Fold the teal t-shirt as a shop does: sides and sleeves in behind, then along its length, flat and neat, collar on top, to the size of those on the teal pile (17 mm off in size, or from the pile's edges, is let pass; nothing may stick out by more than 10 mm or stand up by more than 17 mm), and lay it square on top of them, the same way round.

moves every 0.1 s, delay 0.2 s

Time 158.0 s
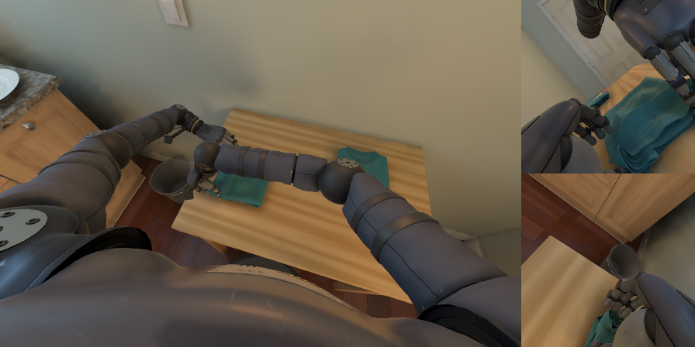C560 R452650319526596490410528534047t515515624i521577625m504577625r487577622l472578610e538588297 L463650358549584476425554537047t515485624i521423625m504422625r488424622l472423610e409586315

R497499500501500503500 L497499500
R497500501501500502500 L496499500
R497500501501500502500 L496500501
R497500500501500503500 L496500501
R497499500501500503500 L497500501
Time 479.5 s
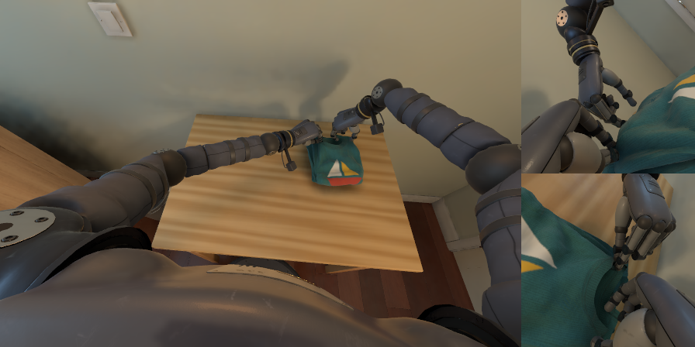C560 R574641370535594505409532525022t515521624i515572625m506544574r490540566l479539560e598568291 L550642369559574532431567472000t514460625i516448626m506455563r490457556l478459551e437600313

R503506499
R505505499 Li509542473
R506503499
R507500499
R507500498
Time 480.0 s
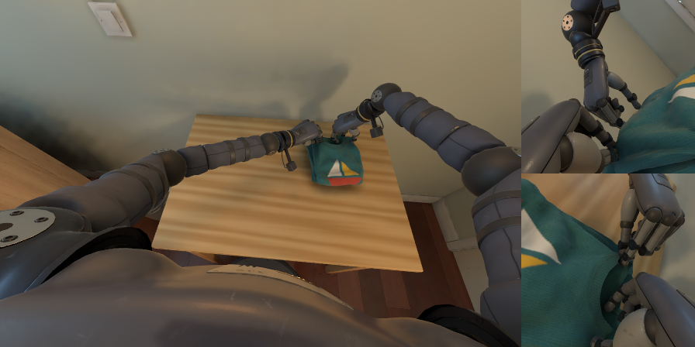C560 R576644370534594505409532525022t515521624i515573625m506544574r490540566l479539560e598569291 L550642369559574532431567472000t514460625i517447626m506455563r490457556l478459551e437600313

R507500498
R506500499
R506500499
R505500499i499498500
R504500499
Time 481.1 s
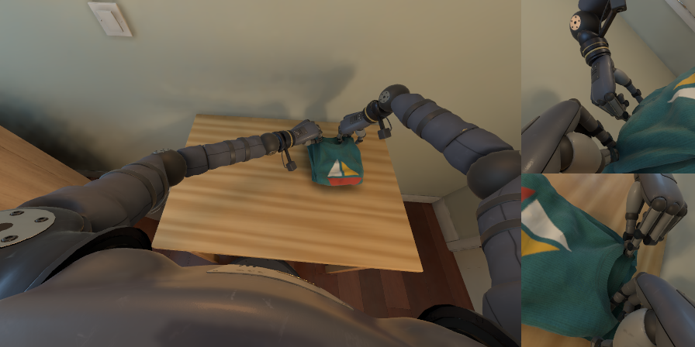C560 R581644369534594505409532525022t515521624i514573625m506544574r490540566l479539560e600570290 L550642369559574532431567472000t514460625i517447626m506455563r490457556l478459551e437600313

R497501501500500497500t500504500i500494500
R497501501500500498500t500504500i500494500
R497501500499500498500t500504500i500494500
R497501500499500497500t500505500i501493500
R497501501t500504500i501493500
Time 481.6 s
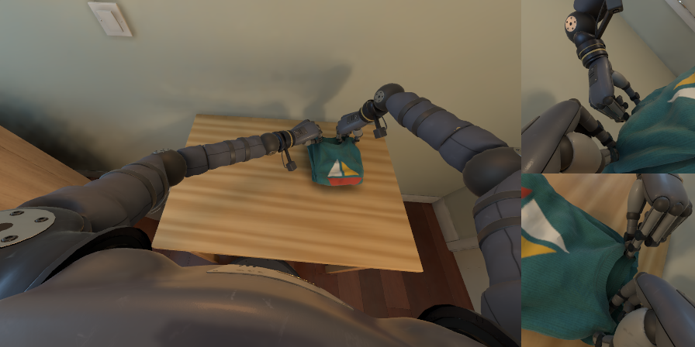C560 R579645370538592504410536524012t515528624i515566626m506544574r490540566l479539560e598569291 L550642369559574532431567472000t514460625i517447626m506455563r490457556l478459551e437600313

R497501501499500498500t500505500i501493500
R497501500499500498500t500505500i501493500
R497501500500500497500t500505500i501493499
R498501501t500505500i501492498
R498500501500500499500t500505500i501493498
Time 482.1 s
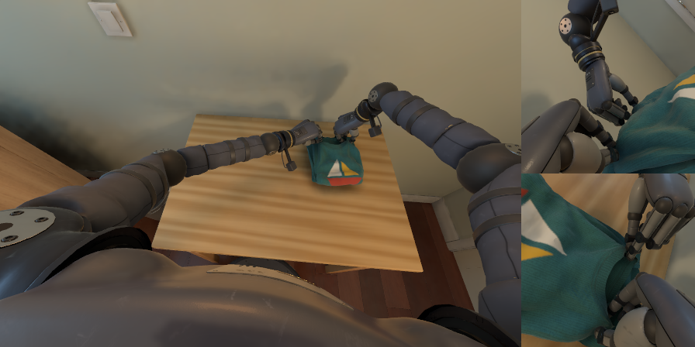C560 R578645370542591503412540524000t515535625i516556627m506544574r490540566l479539560e596569293 L550642369559574532431567472000t514460625i517447626m506455563r490457556l478459551e437600313

R499500500t500507499
Rt500508499i500497499
Rt501519493i502483493m500500499r500500499l500500499
Rt504533484i506468483m500500497r500500497l500500497
Rt506542475i510457473
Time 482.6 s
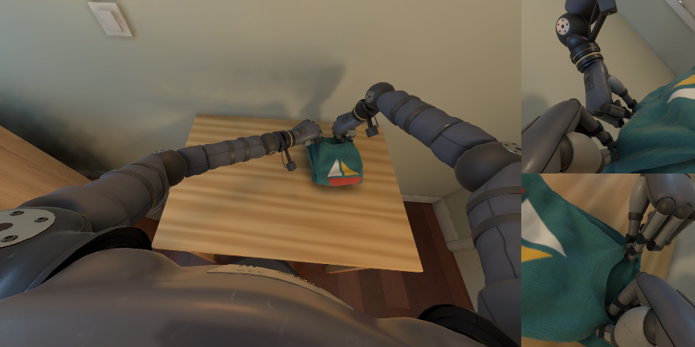C560 R578645370544590503413542524000t515537625i517553626m506544574r490540566l479539560e595569293 L550642369559574532431567472000t514460625i517447626m506455563r490457556l478459551e437600313

Rm500500497r500500497l501500497
Rm500500497r500500497
Rm500500497r500500497l501501498
Ri510457472m500500497r500500497l500500498
Rm500500497r500500497l500500498
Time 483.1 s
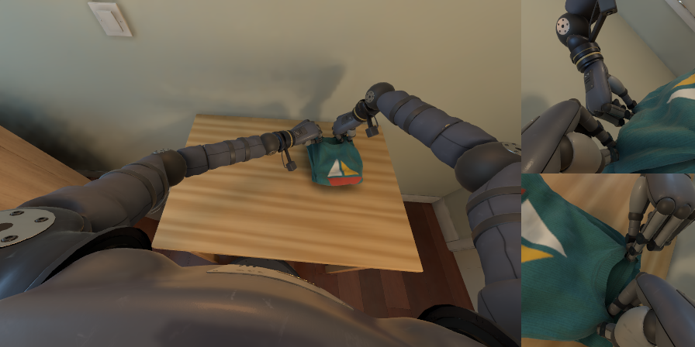C560 R578645370544590503412542524000t515540625i516554626m506544570r490540562l479539556e595569293 L550642369559574532431567472000t514460625i517447626m506455563r490457556l478459551e437600313

Rm500500497l500500498
Rm500500497r500501498l500501498
Rm500500497
Rm500501498l500501499
Rr499501499l500501499
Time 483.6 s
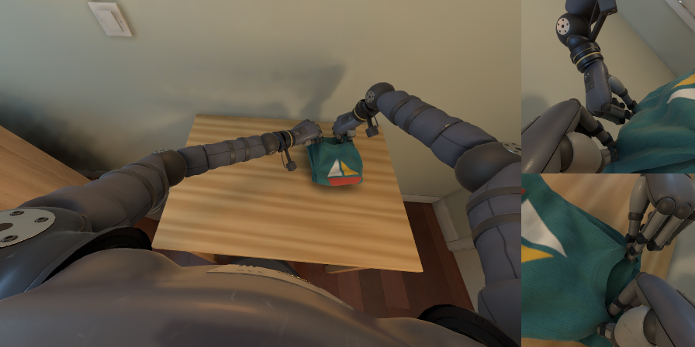C560 R578645370544590503412542524000t515540625i516554626m506544565r491540558l479540552e595569293 L550642369559574532431567472000t514460625i517447626m506455563r490457556l478459551e437600313

hold
R500500500500500501500r499501499
R501499500501500503500r500502499 L500499500500500502500
R502498500501500506500 L500499501499500503500
R502498500502500508500 L501498502498500504500
R502498500503500510500 L500498501498500505500
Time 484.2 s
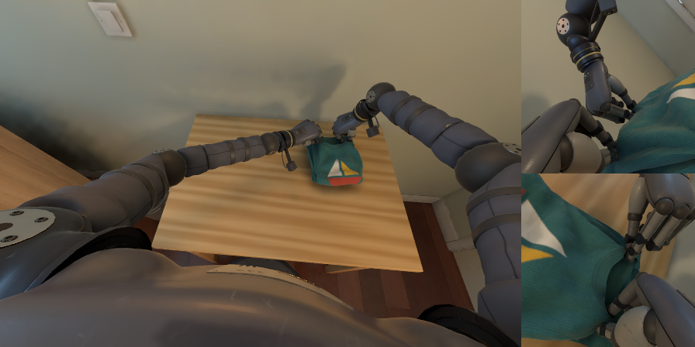C560 R578645370542591503412540524000t515540625i516554626m506545563r490542556l478541551e596569293 L550642369558575532430566472000t514460625i517447626m506455563r490457556l478459551e437600313

R502496500503500511500 L500498501498500505500
R502496500503500512500 L500498501498500505500
R503496500504500513500 L501497502498500506500
R503496501504500513500e507504493 L502497502497500507500
R503495501504500513500 L502497502497500506500
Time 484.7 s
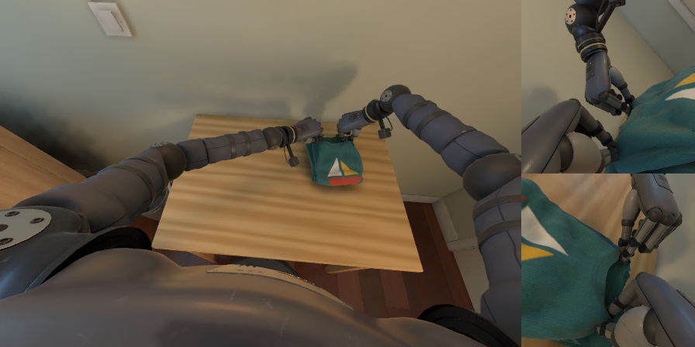C560 R578644370525597508406522525000t515540625i516554626m506545563r490543556l478541551e599572289 L550641370552580530425559470000t514460625i517447626m506455563r490457556l478459551e437597316

R503495501504500513500 L501497501497500506500
R503496500503500513500 L500498501498500506500
R502496500503500512500 L500497502498500506500
R501495501503500511500 L500498502498500506500
R502496501502500510500 L500498502498500505500
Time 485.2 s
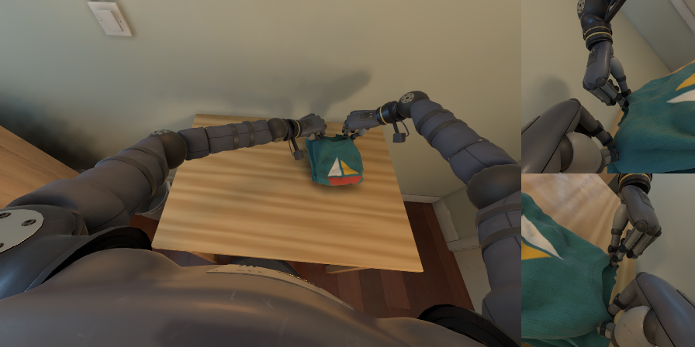C560 R578641371501599514404497526000t515540625i516554626m506545563r490543556l478541551e602575285 L550640371542587526419549467000t514460625i517448626m506455563r490457556l478459551e439591320

R501497501502500508500 L500499501498500504500
R500498500502500506500
R500499500
hold
hold
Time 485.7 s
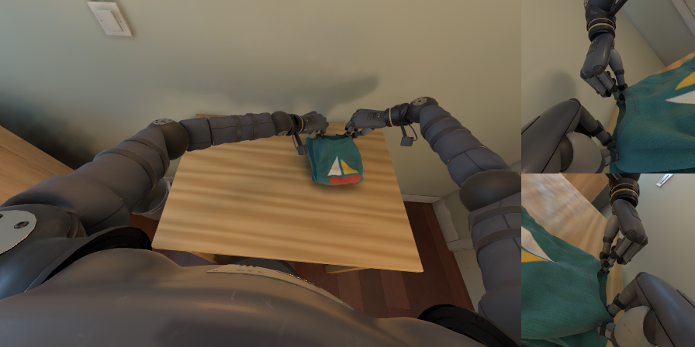C560 R578639372484597519406480526000t515540625i516554626m506545563r490543556l478541551e601578285 L550639371535591523415541466000t514460625i517448626m506455563r490457556l478459551e441586323

hold
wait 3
R500499500 L500499501
R500498501 L500498501500500501500
R500497502 L501497502
R500497502500500501500 L501496502
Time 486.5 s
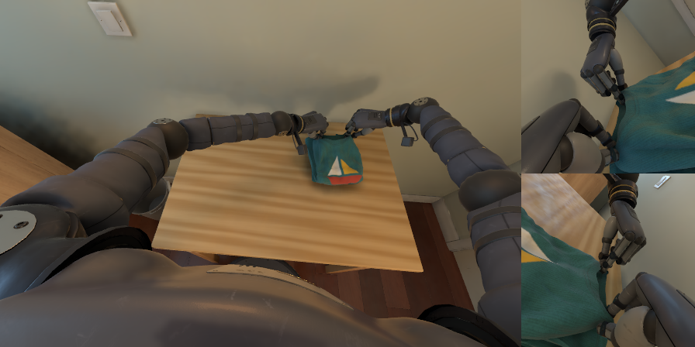C560 R579639372484597519406479526000t515540625i516554626m506545563r490543556l478541551e601578285 L550639371535591523415541466000t514460625i517448626m506455563r490457556l478459551e441586323

R500497502 L500496503
R500496503500500501500 L499496504499500501500
R500496503 L499496504
R500496503500500501500 L500496503500500501500
R500496503 L500496503500500501500
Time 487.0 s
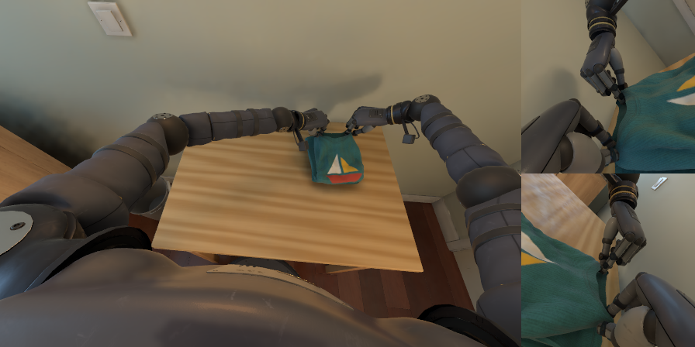C560 R579637373482597519406478526000t515540625i516554626m506545563r490543556l478541551e599577286 L550637373533592522415539466000t514460625i517448626m506455563r490457556l478459551e442583325

R499496503 L500496504
R500496502501500501500 L500497504
R500497502 L500497503500500501500
R500498502 L500497502e502491504
R500498502 L500497501e501492503
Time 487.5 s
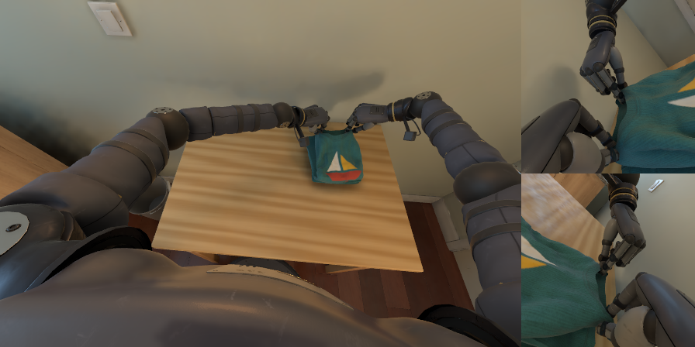C560 R579635375481596520406476525000t515540625i516554626m506545563r490543556l478541551e598576288 L550636375532592522414538466000t514460625i517448626m506455563r490457556l478459551e443580326

Le501497501
R499499500
hold
hold
hold
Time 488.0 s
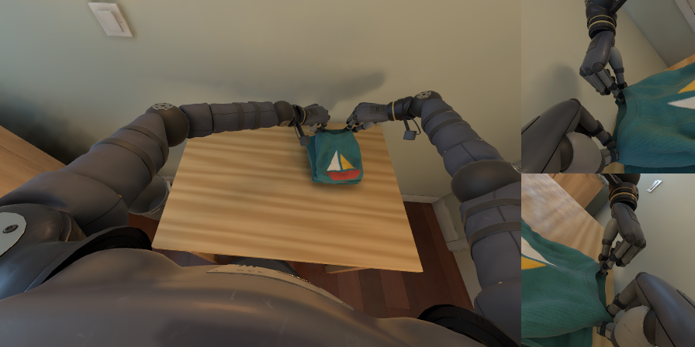C560 R578635375481596520406476525000t515540625i516554626m506545563r490543556l478541551e597576289 L550635375532592522414538466000t514460625i517448626m506455563r490457556l478459551e443578327

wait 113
R501501500 L500500501
R501503500499500499500 L501501501499500501500
R500503500499500498500
R500504501499500497500 L501501501
R501505501499500496500 L500501501500500501500
R501505501499500496500 L500501501
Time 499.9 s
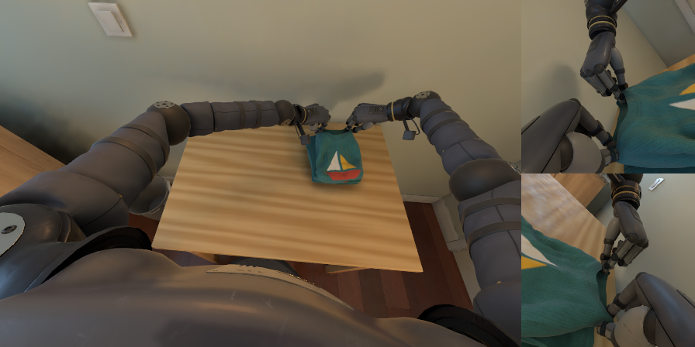C560 R579636375482596519406477525000t515540625i516554626m506545563r490543556l478541551e596576289 L550635376531593521414537465000t514460625i517448626m506455563r490457556l478459551e444577328

R501505501499500496500 L500502501499500502500
R500505501499500496500 L501502501
R498506501499500496500 L501501502499500502500
R498507501499500497500 L499502502499500503500
R497508501499500497500 L497501502498500504500
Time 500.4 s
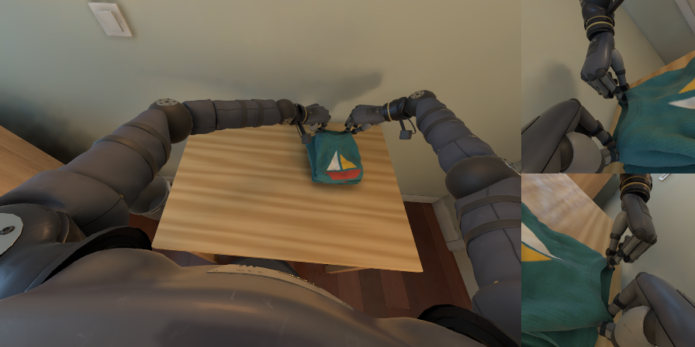C560 R579639376489598517405485526000t515540625i516554626m506545563r490543556l478541551e595575291 L551636376529594520413535465000t514460625i517448626m506455563r490457556l478459551e446576328

R497508501500500496500 L496502502498500505500
R496507500500500496500 L496502502498500505500
R496505500499500497500 L496503501498500505500
R496503501 L497504501498500505500
R496502501500500501500 L497504502499500504500
